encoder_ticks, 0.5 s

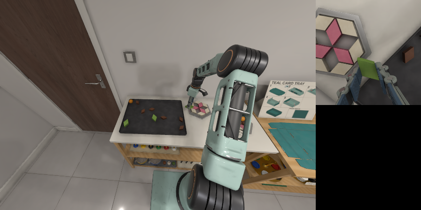R joints 17 48 14 83 -14 51 -58, 600 -83 93, 0 -1 -100, -86 51 0, 34. Torso joints 438. Base. Camera 0 140 714, 68 4 -73, 6 -100 0
2246,2594,2211,2994,1886,2626,1392,34,438,0,0,2048

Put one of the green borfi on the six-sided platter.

2341,2694,2213,2806,1877,2711,1238,32,438,0,0,2048
